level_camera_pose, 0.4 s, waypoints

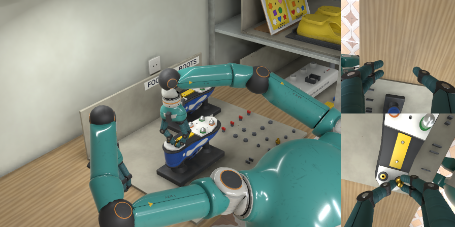R -28 906 1369, 5 100 -1, 92 -5 -39, 7, tips 0 -12 145, 12 13 146, -12 12 146. L -220 900 1138, 1 100 1, -82 0 58, 62, tips 0 40 145, 12 -39 146, -12 -39 147. Base. Camera 1076, -3 50 86, 100 5 0
R493727592505600499592495461007t500500500i500500500m500500500 L445725534501600501418500558062t500500500i500500500m500500500 B500500500

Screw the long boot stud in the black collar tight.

R493726592504600498577495436000t500519490i500486494m500485493 L445725534501600501418500558063
